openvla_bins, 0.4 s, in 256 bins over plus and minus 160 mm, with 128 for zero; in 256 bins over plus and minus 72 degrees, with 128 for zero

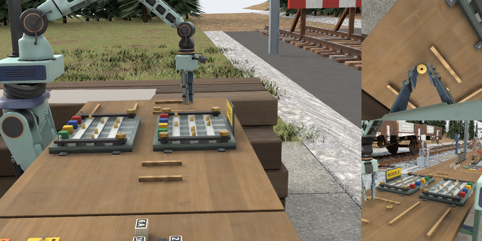R 30 -91 2028, 3 97 22, -44 21 -87, 29. Base. Camera 439, -2 -97 -24

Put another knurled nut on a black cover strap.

127 99 121 128 128 128 36 128 128 128
